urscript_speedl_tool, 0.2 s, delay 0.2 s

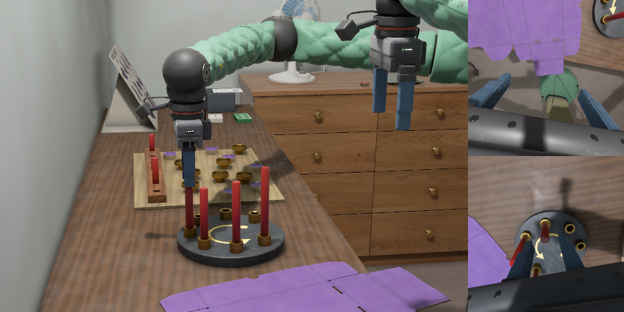R -90 398 1210, 0 100 0, -15 0 99, 40. L 247 224 1000, 0 100 0, -8 0 100, 110. Base. Camera 548, 0 28 96, 100 0 0

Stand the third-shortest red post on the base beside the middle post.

speedl(in_tool([0.042, 0.223, -0.021, 0.00, 0.00, 0.00]), a=5) # right
rq_move(161) # right
speedl(in_tool([0.001, 0.004, -0.001, 0.00, 0.00, 0.00]), a=5) # left
rq_move(0) # left
set_base([0.000, 0.000, 0.00])
